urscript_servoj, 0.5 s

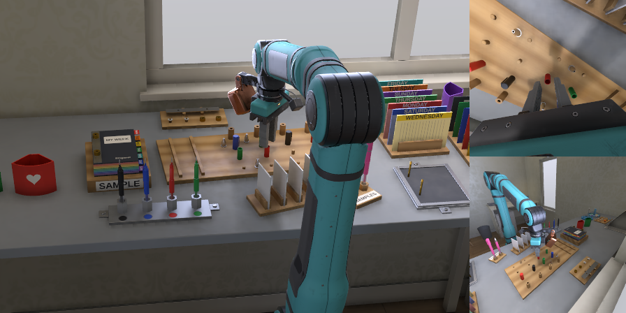R joints -20 -11 121 0 70 -47, 498 158 62, 1 0 -100, -92 39 0, 26. Camera -1189 -23 1047, 84 13 -52, 17 -98 3
servoj([-0.3483, -0.1916, 2.1122, -0.0024, 1.2145, -0.8256])
rq_move(195)

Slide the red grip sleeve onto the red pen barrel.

servoj([-0.3466, -0.1806, 2.1454, -0.0026, 1.1705, -0.8269])
